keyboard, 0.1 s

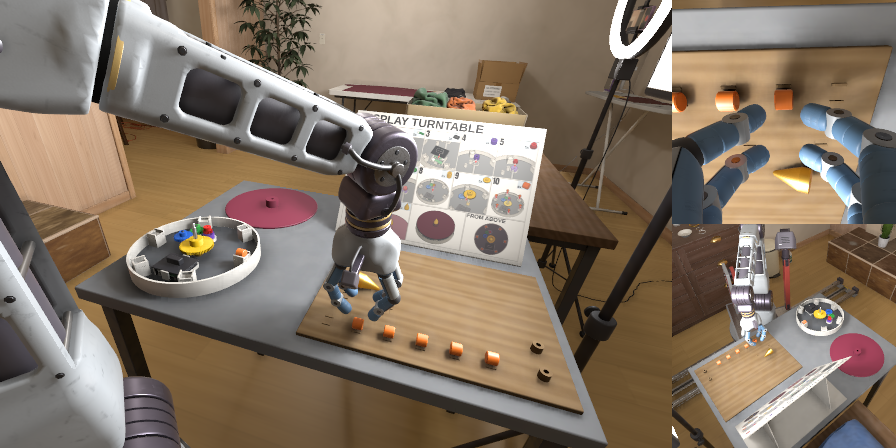R 59 358 409, 5 99 14, -95 0 30, 26, tips 19 -21 147, 18 21 146, -18 20 147, -18 -20 147. Base. Camera 1168, 2 48 88, 100 -5 0

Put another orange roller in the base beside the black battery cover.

> f5
